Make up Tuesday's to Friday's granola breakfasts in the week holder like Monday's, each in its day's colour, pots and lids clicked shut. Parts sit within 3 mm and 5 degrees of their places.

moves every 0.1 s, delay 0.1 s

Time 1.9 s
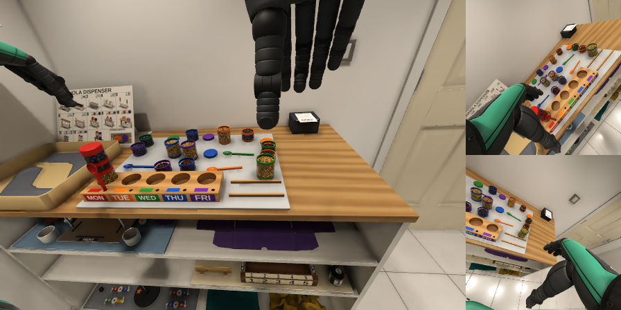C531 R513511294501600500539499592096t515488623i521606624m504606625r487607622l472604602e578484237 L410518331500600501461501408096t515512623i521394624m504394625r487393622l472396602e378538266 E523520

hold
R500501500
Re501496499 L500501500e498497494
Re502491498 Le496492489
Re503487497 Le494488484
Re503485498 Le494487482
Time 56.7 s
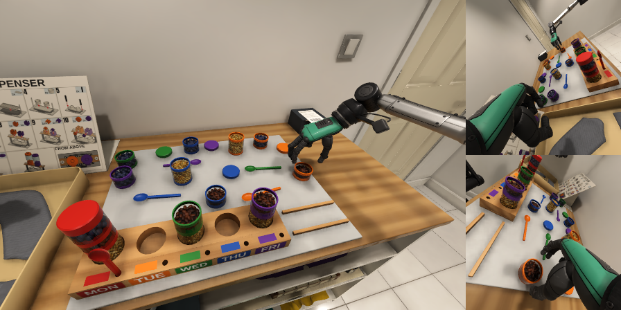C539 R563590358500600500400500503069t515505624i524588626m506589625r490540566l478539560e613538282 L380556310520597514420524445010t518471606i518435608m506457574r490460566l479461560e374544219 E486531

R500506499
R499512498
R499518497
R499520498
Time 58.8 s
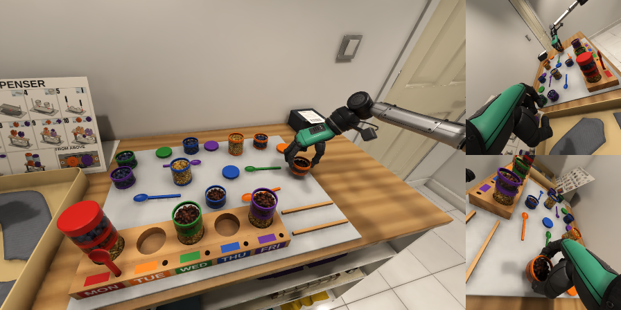C539 R557592361500600500401500512048t515515624i524578625m505579625r490540562l479540556e611539284 L380557310520597514420524445010t518471606i518435608m506457574r490460566l479461560e374545219 E486531

R462478521500516500500t505552478m500472490r500500497l500500498
R462479522500518500500
R463480522500518500500r500501497l500500498
R462481522501518500500e481488517
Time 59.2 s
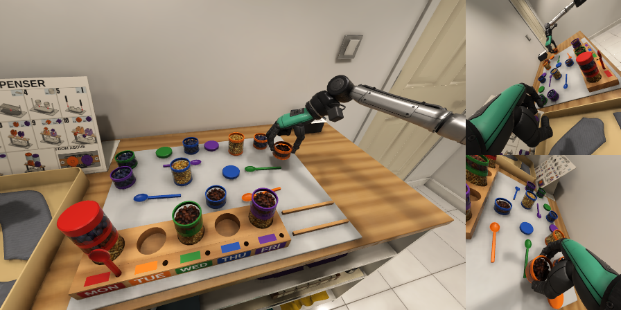C539 R542584370500600499406500535048t515515625i524578625m506578625r490541559l479540553e605536291 L380557310520597514420524445010t518471606i518435608m506457574r490460566l479461560e374545219 E486531

R461482521501518500500e479486517
R461482522501518500500r499501498l500501499
R462483522500518500500
R462485521500517500500
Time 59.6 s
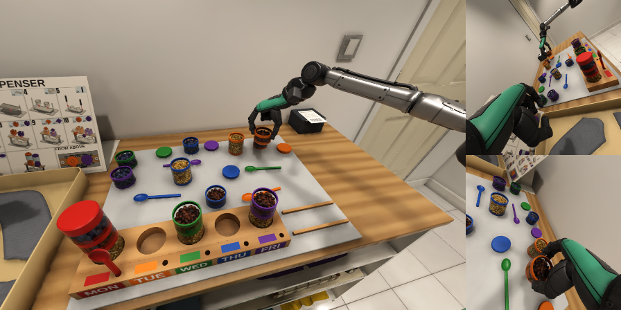C539 R528578378500600500417500555048t515515625i524578625m506578625r490542557l479541552e598532297 L381556310520597514420524445010t518471606i518435608m506457574r490460566l479461560e374544219 E486531

R463486521501516500500r500502499l500501499
R467489519501513500500
R472493517500509500500
R480500512
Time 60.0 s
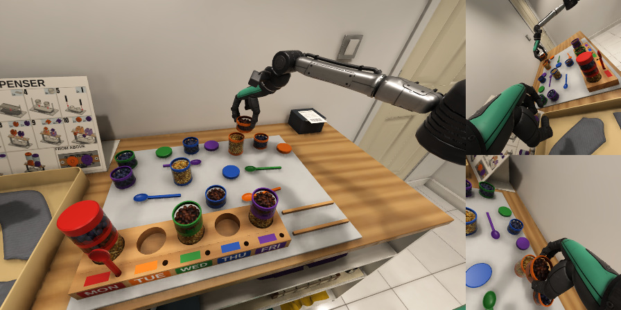C539 R513572387500600500431500572048t515515625i524578625m506578625r490543556l478542551e582527305 L380557310520597514420524445010t518471606i518435608m506457574r490460566l479461560e375544219 E486531

R488504507
R495504503501501500500
hold
hold
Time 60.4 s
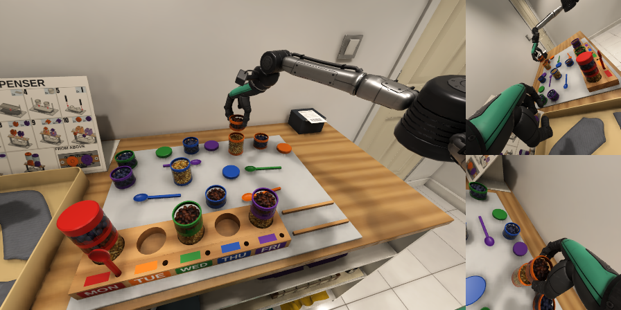C539 R509574389500600500432500573048t515515625i524578625m506578625r490543556l478542551e578528306 L380557310520597514420524445010t518471606i518435608m506457574r490460566l479461560e374544219 E486531

hold
R500508499e502500499
R500517498e502503500
R500521498e502506500
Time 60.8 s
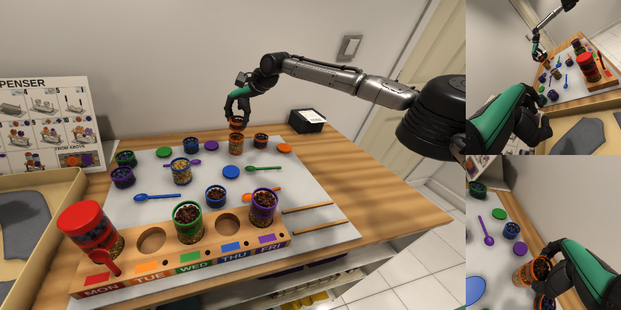C539 R509577389500600500432500573048t515515625i524578625m506578625r490543556l478542551e578528306 L381556310520597514420524445010t518471606i518435608m506457574r490460566l479461560e374544219 E486531

R500518499
R500515500
R500512500
R500512500t504552478
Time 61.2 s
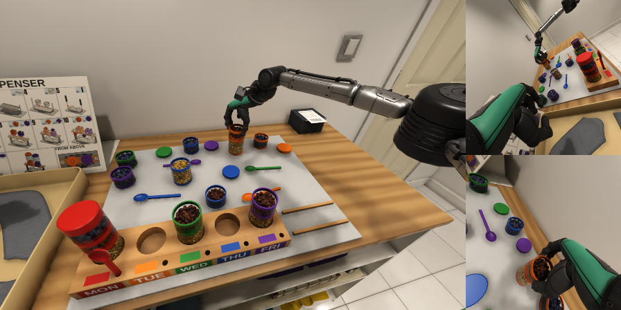C539 R509583389500600500432500573048t515515624i524578625m506578625r490543556l478542551e578531307 L380556310520597514420524445010t518471606i518435608m506457574r490460566l479461560e374544219 E486531

R501516499
R501521500
R501525500
R501526500
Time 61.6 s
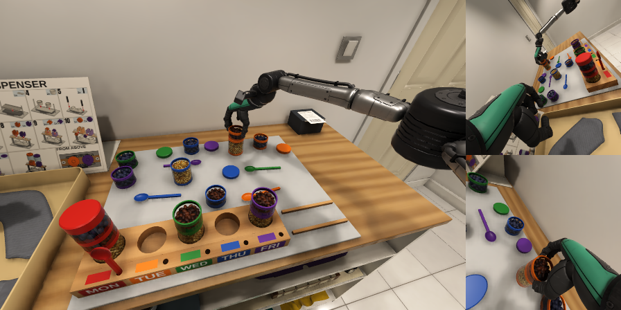C539 R509584390499600502432498573048t514515624i524578625m506578625r490543556l478542551e578532308 L380556310520597515420525445010t518471606i518435608m506457574r490460566l479461560e374545220 E486531

R502524500498499499500
R502518500
R502511500
R502503500
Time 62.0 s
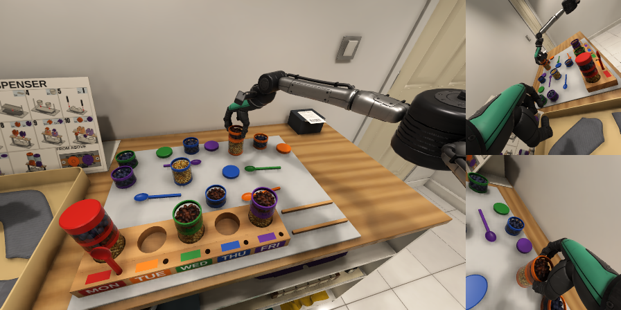C539 R509584390499600501432498573048t513514624i524577625m506578625r490543556l478542551e579532308 L380557310520597514420525445010t518471606i518435608m506457574r490460566l479461560e374545220 E486531

R502495500
R501491500e500493499
R501488499e499492500
R500491499
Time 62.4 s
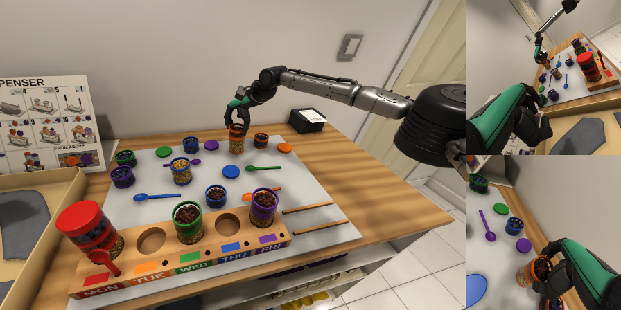C539 R509581388500600500431500573048t513514624i524577625m506578625r490543556l478542551e579530306 L381556309520597514420524445010t518471606i518435608m506457574r490460566l479461560e374544219 E486531

R500495499
hold
hold
hold
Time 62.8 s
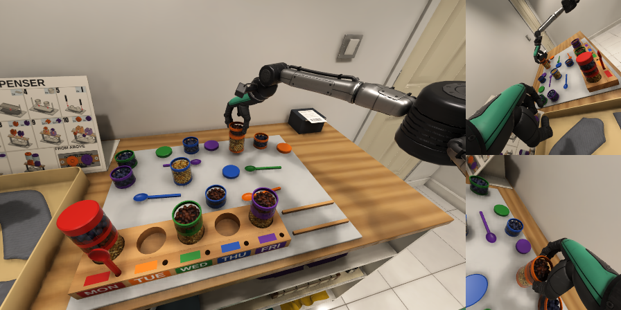C539 R509580389500600500431500573048t513514624i524577625m506578625r490543556l478542551e579530306 L381556310520597514420524445010t518471606i518435608m506457574r490460566l479461560e374544219 E486531

hold
R499491496
R496483491
R489476479
R483475467
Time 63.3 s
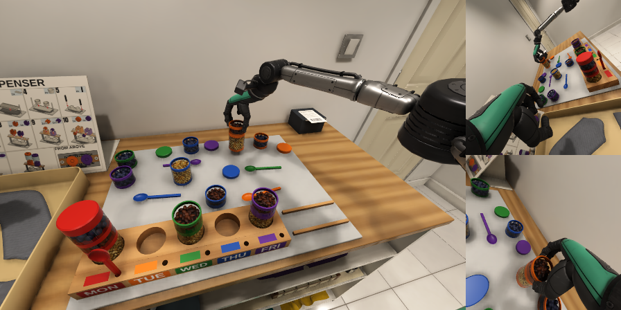C539 R508576386500600500432500573048t513514624i524577625m506578625r490543556l478542551e580527305 L380556310520597514420524445010t518471606i518435608m506457574r490460566l479461560e374544219 E486531

R479474458e511480492
R478475455t507553478
R477477453
R477480453
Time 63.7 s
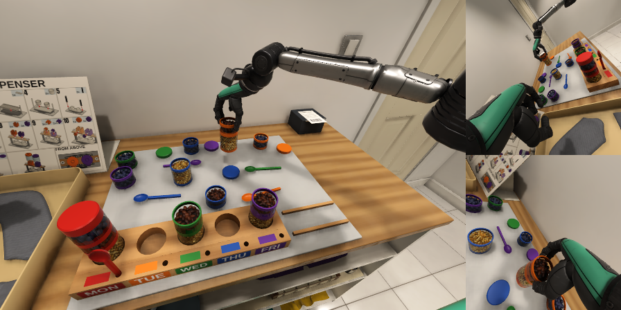C539 R500568372500600501432499573048t514514624i524577625m506578625r490543556l478542551e584522303 L380557310520597514420524445010t518471606i518435608m506457574r490460566l479461560e374545219 E486531

R476479453
R476479453
R476480452e495482496
R476480452499499500500e492480496
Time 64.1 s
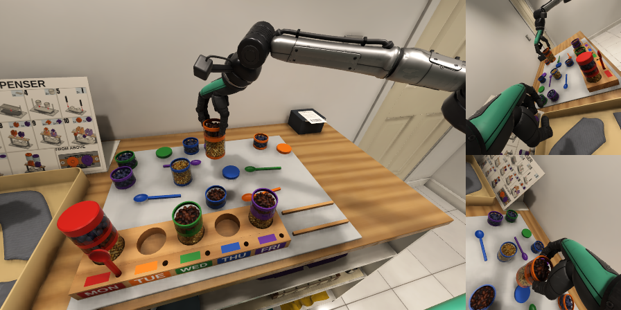C539 R490559353500600501432499573048t514514624i524577625m506578625r490543556l478542551e585516301 L380557310520597514420524445010t518471606i518435608m506457574r490460566l479461560e374545219 E486531

R476480452
R476479452
R476480452
R476482452
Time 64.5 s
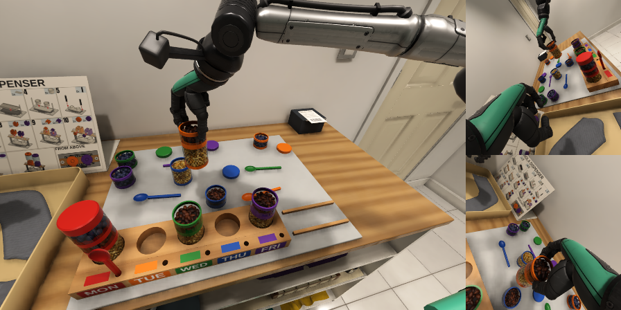C539 R479550331500600501431499573048t514514624i524577625m506578625r490543556l478542551e579507299 L380556310520597514420524445010t518471606i518435608m506457574r490460566l479461560e374544219 E486531

R476486451e479481497
R476493451e476480496
R476507453e475485498
R478520457499500500500e474490500
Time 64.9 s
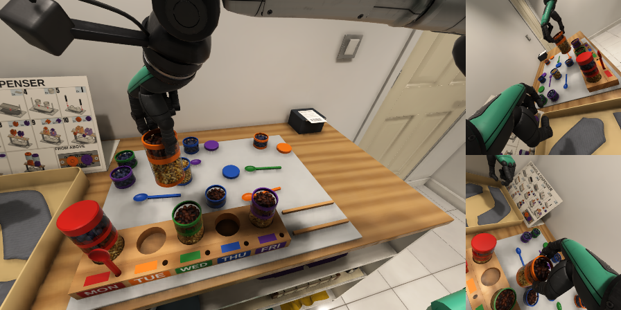C539 R469546311500600501431499573048t514514624i524577625m506578625r490543556l478542551e570499298 L380556310520597514420524445010t518471606i518435608m506457574r490460566l479461560e374544219 E486531

R483534466
R489542476
R494544486
R498537493
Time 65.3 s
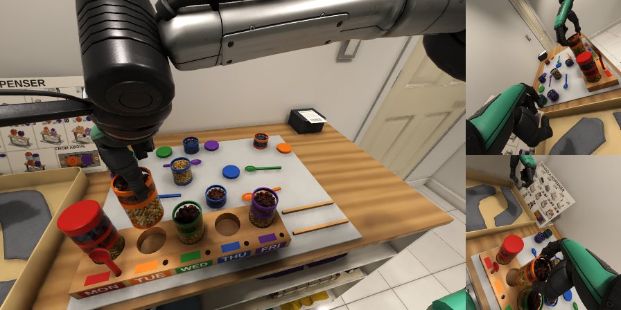C539 R462560299500600500431500573048t514514624i524577625m506578625r490543556l478542551e562500301 L381556310520597514420524445010t518471606i518435608m506457574r490460566l479461560e375544219 E486531

R499527497e493506504
R500517499
R500508500
hold
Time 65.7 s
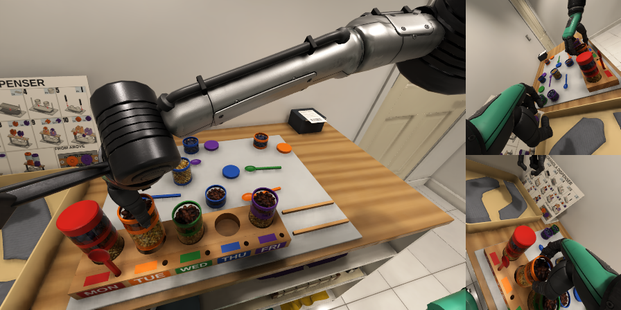C539 R462570298499600500431499573048t514514624i524577625m506578625r490543556l478542551e559502302 L381556310520597514420524445010t518471606i518435608m506457574r490460566l479461560e374544219 E486531

hold
hold
R498505502
R495510505
R496513504
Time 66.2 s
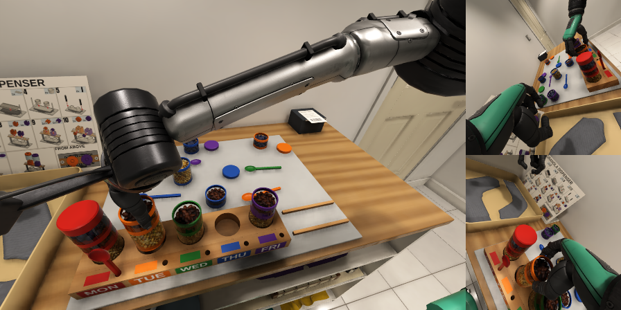C539 R461572298499600500431500573048t514514624i524577625m506578625r490543556l478542551e558504303 L380556310520597514420524445010t518471606i518435608m506457574r490460566l479461560e374544219 E486531

R498511502
R500509500
R501507499
R501504499
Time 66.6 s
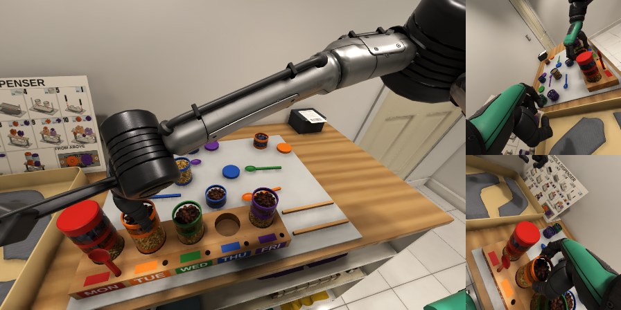C539 R460576299499600500431500573048t514514624i524577625m506578625r490543556l478542551e557505304 L381556310520597514420524445010t518471606i518435608m506457574r490460566l479461560e375544219 E486531

hold
hold
hold
R500504500
R500509500
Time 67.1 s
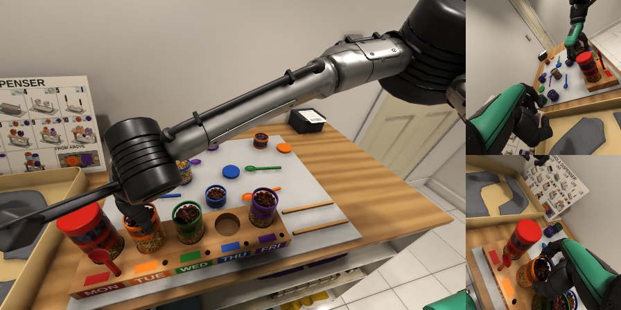C539 R460578299499600500431499573048t514514624i524577625m506578625r490543556l478542551e557506304 L381556310520597514420524445010t518471606i518435608m506457574r490460566l479461560e374544219 E486531

R500511500
R500510500
hold
hold
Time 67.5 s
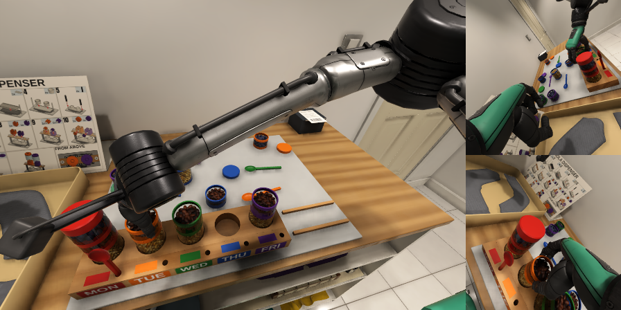C539 R460582299499600500431499573048t514514624i524577625m506578625r490543556l478542551e556508305 L381556310520597514420524445010t518471606i518435608m506457574r490460566l479461560e374544219 E486531

hold
hold
R501502500500499499500t502529494i498486498m500485497
Rt500501500i500500501m500499500
R500502500500498500500t500499500i500501500m500501500
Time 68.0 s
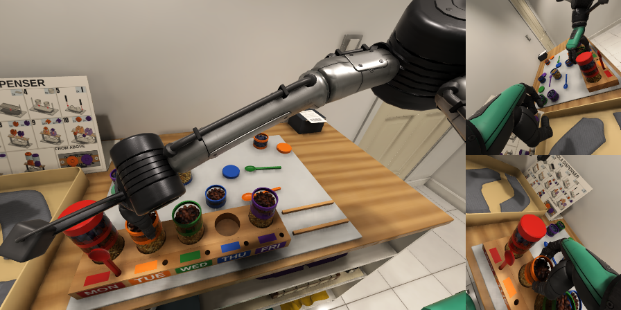C539 R460582299500600500431499572050t514513624i524578626m506578625r490543556l478542551e556508305 L380556310520597514420524445010t518471606i518435608m506457574r490460566l479461560e374544219 E486531

Rt500499500i500502500m500502500
R500501501500498500500t500500499m500502500
R501498500t500499500i500503500m500503500e501496498
R500491500t500493500i500508500m500508500r500498504l500499503
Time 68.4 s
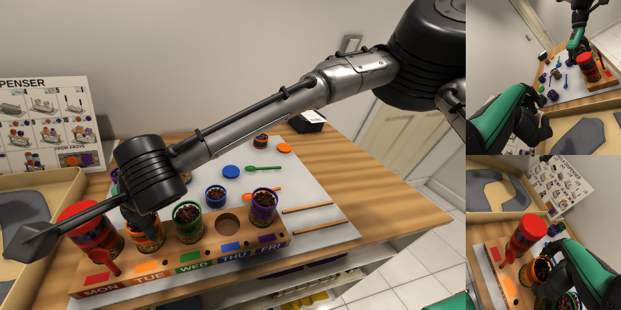C539 R460582299499600501429499570055t514510624i524580626m506581625r490543556l478542551e556508305 L381556310520597514420524445010t518471606i518435608m506457574r490460566l479461560e374544219 E486531

R501482501t501490500i500511500m500511500r500499503
R508474508500499500500t501495500i500507500m500507500r500498507l501498506
R518470517500498500500t501499500i500502500m500502500r500499504l500499503
R528475527500496500500t500502500m500498500r500500504l500500503e542498493
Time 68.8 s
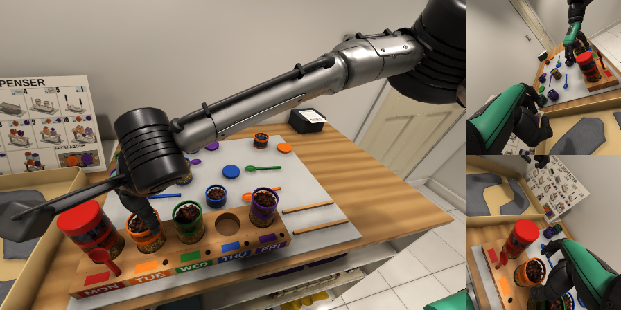C539 R464573302499600501428499569072t515503624i524589626m506590625r490541562l478540556e564505303 L381556310520597514420525445010t518471606i518435608m506457574r490460566l479461560e375544219 E486531

R535484534500494500500r500500502l500500502e548505492
R538491537500493500500t500502500r500500502
R539496537500493499500r500500502
R538504537500493499500r500500502l501500501
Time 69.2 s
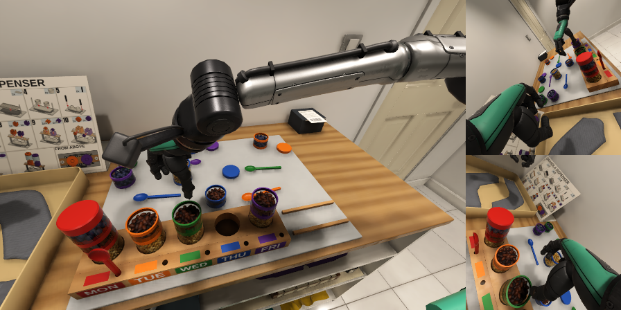C539 R476568315499600500423499564069t515505624i524589626m506588625r490541564l478540558e578507300 L380556310520597514420524445010t518471606i518435608m506457574r490460566l479461560e374544219 E486531

R537513536500493500500r500499501
R531525530500494500500r500499501e526521493
R524534523500494500500l500499501e516518496
R515537514500495499500
